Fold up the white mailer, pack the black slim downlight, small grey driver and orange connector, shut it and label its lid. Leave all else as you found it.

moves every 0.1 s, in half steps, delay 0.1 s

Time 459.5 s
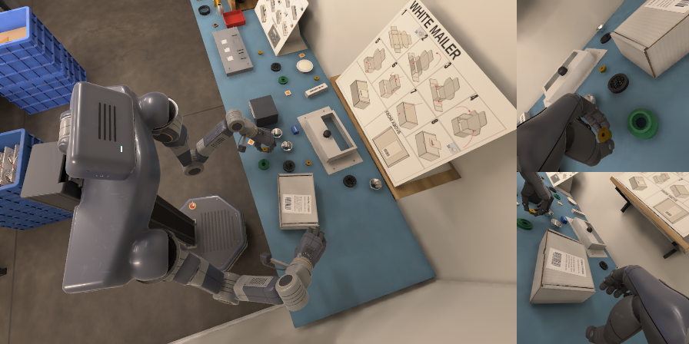C568 R536716271514597518550477584062t515508625i521585626m504585625r488586621l472588609e469730234 L503745375500600500400500502017t515470624i521439625m504437625r487443622l473442609e420743359

L561452427e581486479
L548450421t500493498
L531450415m501503499
L510456410
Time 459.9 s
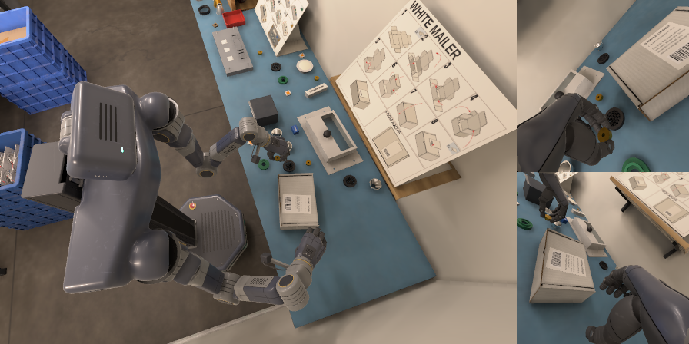C568 R536716271514597518550477584062t515508625i521585626m504585625r488586621l472588609e469730234 L515735358500600500400500502017t515470624i521439625m504437625r487443622l473442609e437740355

L493464403t500492498
L477480402t500491498i500505499m500503499
L462496404t501490497i500506498
L449516413m500504498
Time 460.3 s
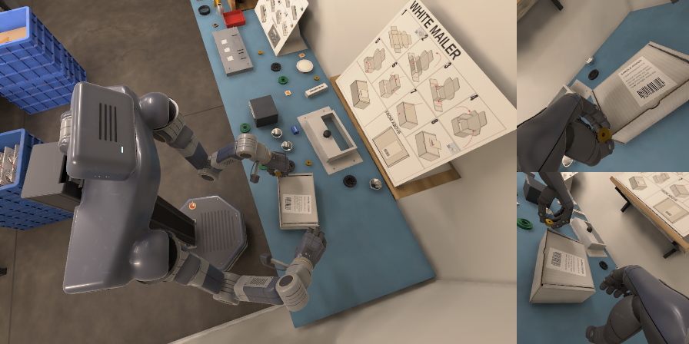C568 R536716271514597518550477584062t515508625i521585626m504585625r488586621l472588609e469730234 L513729337500600500400500502017t515470624i521439626m504437625r487443622l473442609e442738350

L444536428t501489497i499507498m500505498r500501500l500501500
L445560457
L451576488
L470576521
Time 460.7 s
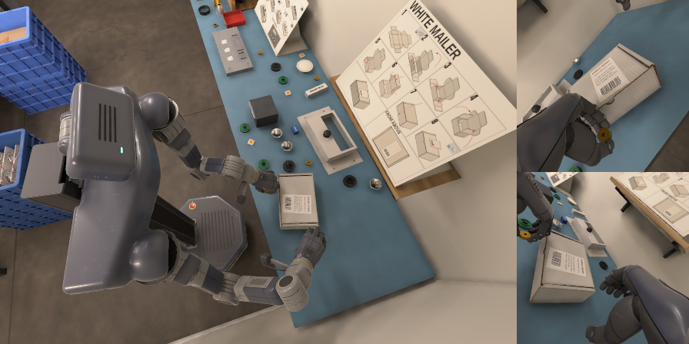C568 R536716271514597518550477584062t515508625i521585626m504585625r488586621l472588609e469730234 L502739324500600501400500502017t516470624i521439626m504438625r487444622l473443609e431741352

L486564542
L496546534
L499530512t500492498i500505498m500503499
L500516502t500497500i500502500m500501500
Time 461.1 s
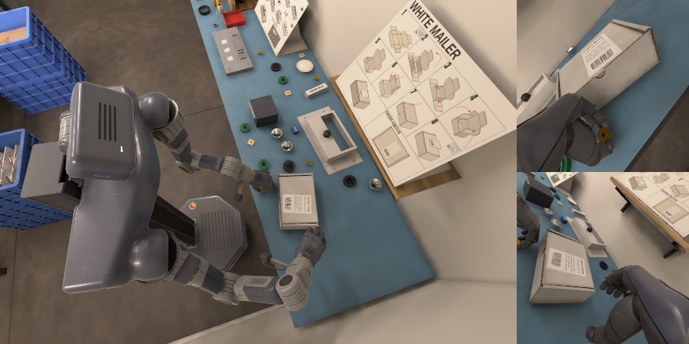C568 R536716271514597518550477584062t515508625i521585626m504585625r488586621l472588609e469730234 L499751330500600500400500502017t516470624i521439626m504438625r487444622l473443609e416743361

Lt500501500i500499500m500499500r500499500l500499500
Lt500502500i500497500m500498500r500497500l500497500
Lt500503500i500496500m500496500r500496500l500496500
Lt500504500i500495500m500495500r500495500l500495500
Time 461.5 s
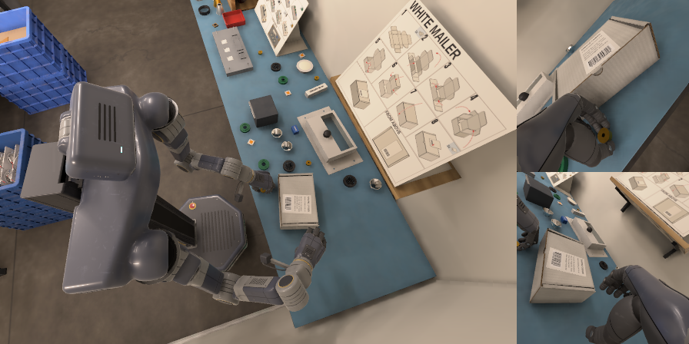C568 R536716271514597518550477584062t515508625i521585626m504585625r488586621l472588609e469730234 L499753330500600500400500502020t515472624i521438625m504436625r487442622l473441609e415743362

Lt500512500i500485500m500490500r500488500l500484500
Lt500513500i500484500
Lt500511499i500486499r500489500l500488500
Lt500501500r500492500
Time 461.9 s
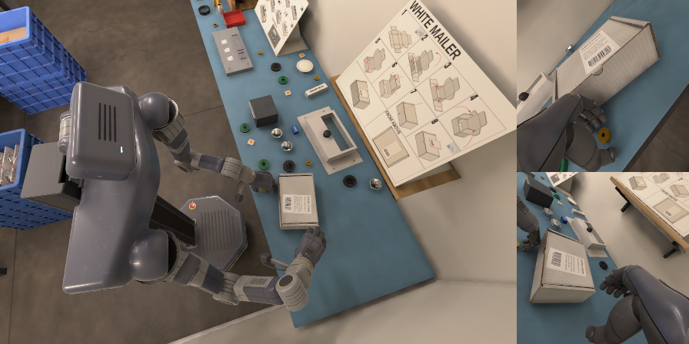C568 R536716271514597518550477584062t515508625i521585626m504585625r488586621l472588609e469730234 L499753330500600500400500502044t515484624i521423625m504426625r487431622l473425609e415743362

Lt500497500i500501500r500495500
Lt500496501i500505501m500499500
Li500505501
Lt500495500i500501500
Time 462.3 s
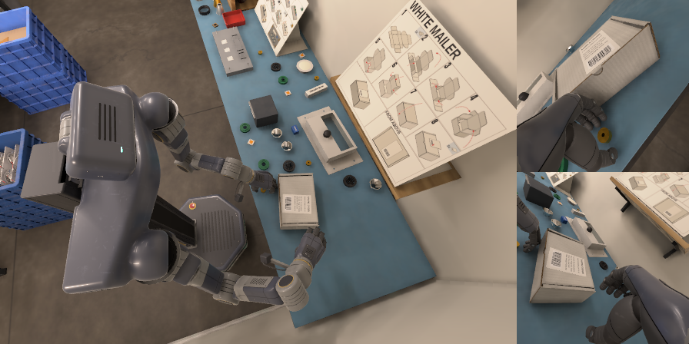C568 R536716271514597518550477584062t515508625i521585626m504585625r488586621l472588609e469730234 L499753330500600500400500502044t515483624i521423625m504425625r487424622l473422609e415743362

Lt500490499i500502500m500502500
L498496501t500499500i500501500m501500500
L498470500m500499500
L498456500m500499500
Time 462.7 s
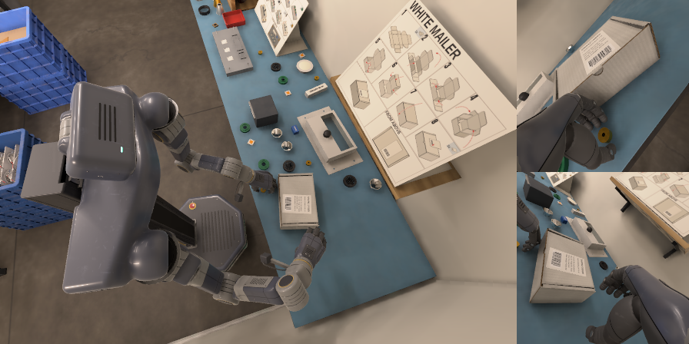C568 R536716271514597518550477584062t515508625i521585626m504585625r488586621l472588609e469730234 L499752330500600500400500502038t515478624i521425625m504426625r487424622l473422609e415743362

L498474501
hold
hold
L498492501
L499480506500500498500t500504500i500497500m500497500r500497500l500497500
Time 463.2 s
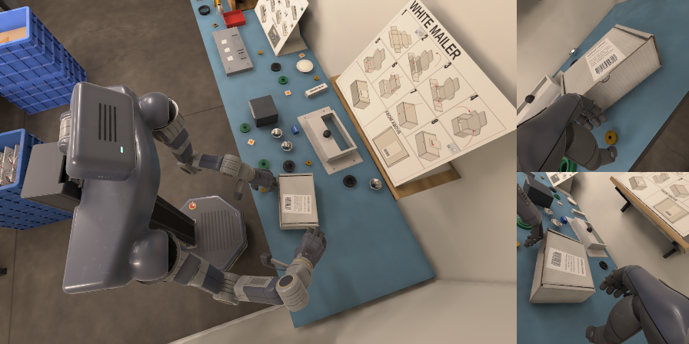C568 R536716271514597518550477584062t515508625i521585626m504585625r488586621l472588609e469730234 L499747330500600500400500502041t515481625i521425625m504425625r487424622l473422609e418743360

L492460523499500487500t500505500i500496500m500496500r500496500l500496500
L485444546498500477500t500503500i500497500m500497500r500497500l500497500
L481432559499500469500t500505500i500496500m500496500r500495500l500496500
L483428562500500465500t500503500r500497500
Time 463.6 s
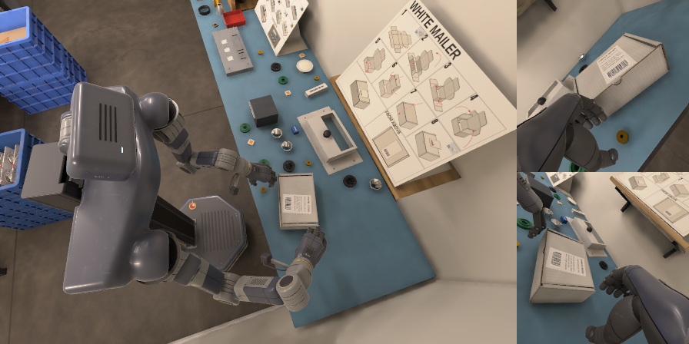C568 R536716271514597518550477584062t515508625i521585626m504585625r488586621l472588609e469730234 L498739335509600499400509502049t515485625i521421625m504421625r487421622l473419609e416743361

L484432558500500467500t500506500i500494500m500494500r500494500l500495500
L486444548498500473500l500496500
L491466527499500485500
hold
